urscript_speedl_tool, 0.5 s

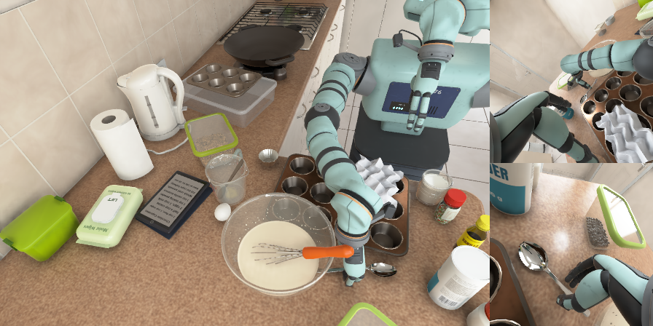R 179 658 317, 2 93 38, -6 38 -92, 22, tips 13 22 105, 18 56 105, 4 56 105. L 347 427 562, 0 100 0, 35 0 94, 81, tips 13 10 103, 18 -89 104, 3 -90 105. Camera 1589, -6 70 71, 100 9 0

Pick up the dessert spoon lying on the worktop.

speedl(in_tool([0.001, 0.008, 0.005, 0.00, 0.01, 0.01]), a=5) # right
rq_move(185) # right
set_thumb([0.000, 0.000, 0.000]) # right
set_index([0.000, 0.000, 0.000]) # right
set_middle([0.000, 0.000, 0.000]) # right
speedl(in_tool([0.000, 0.000, 0.000, 0.00, 0.00, 0.00]), a=5) # left
rq_move(0) # left
set_thumb([0.000, 0.000, 0.000]) # left
set_index([0.000, 0.000, 0.000]) # left
set_middle([0.000, 0.000, 0.000]) # left
